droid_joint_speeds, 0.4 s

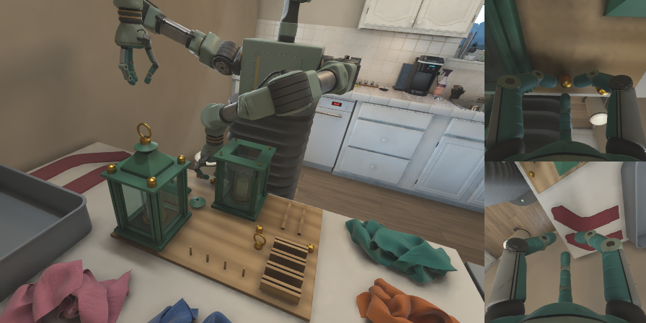R joints 144 66 -122 115 -107 122 -121, 370 -372 360, 0 0 -100, 55 -83 0, 34, tips 0 -25 146, 22 13 146, -22 13 146. L joints 90 -14 -119 101 -117 73 38, 311 -131 32, 0 0 -100, 53 -85 0, 29, tips 0 23 133, 19 -11 133, -19 -11 133. Torso joints 392. Base. Camera 963 186 530, -83 -27 -50, -36 93 9

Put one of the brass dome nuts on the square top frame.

[0.00, 0.00, 0.00, 0.00, 0.00, 0.00, 0.00, 0.76, 0.000, 0.000, 0.000, 0.000, 0.000, 0.000, 0.000, 0.000, 0.000, -0.06, -0.01, -0.05, -0.05, -0.04, -0.03, 0.01, 0.80, 0.000, 0.000, 0.000, 0.000, 0.000, 0.000, 0.000, 0.000, 0.000, 0.000, 0.000, 0.000, 0.000]
